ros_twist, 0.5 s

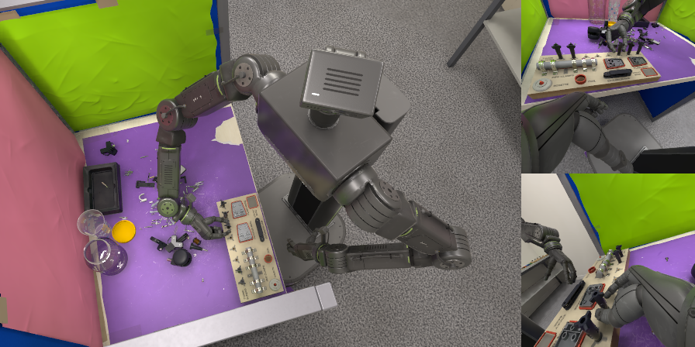R 301 -50 40, -83 36 -43, 42 91 -5, 11, tips 13 23 105, 12 56 106, 5 37 62, -8 34 55, -18 33 50. L 120 127 41, -48 -49 -73, -88 30 38, 81, tips 13 10 103, 18 -89 104, 3 -90 105, -11 -90 102, -24 -88 86. Base. Camera 457 249 1385, -25 -26 -93, -79 61 4

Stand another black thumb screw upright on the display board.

right_twist: {linear: {x: 0.055, y: -0.061, z: 0.044}, angular: {x: -0.02, y: -0.13, z: 0.08}}
right_gripper: {position: 0.011}
right_thumb: {thumb_x: 0.000, thumb_y: 0.000, thumb_z: 0.000}
right_index: {index_x: 0.000, index_y: 0.000, index_z: 0.000}
right_middle: {middle_x: 0.000, middle_y: 0.000, middle_z: 0.000}
right_ring: {ring_x: 0.000, ring_y: 0.000, ring_z: 0.000}
right_little: {little_x: 0.000, little_y: 0.000, little_z: 0.000}
left_twist: {linear: {x: 0.000, y: 0.000, z: 0.000}, angular: {x: 0.00, y: 0.00, z: 0.00}}
left_gripper: {position: 0.081}
left_thumb: {thumb_x: 0.000, thumb_y: 0.000, thumb_z: 0.000}
left_index: {index_x: 0.000, index_y: 0.000, index_z: 0.000}
left_middle: {middle_x: 0.000, middle_y: 0.000, middle_z: 0.000}
left_ring: {ring_x: 0.000, ring_y: 0.000, ring_z: 0.000}
left_little: {little_x: 0.000, little_y: 0.000, little_z: 0.000}
cmd_vel: {linear: {x: 0.000, y: 0.000}, angular: {z: 0.000}}
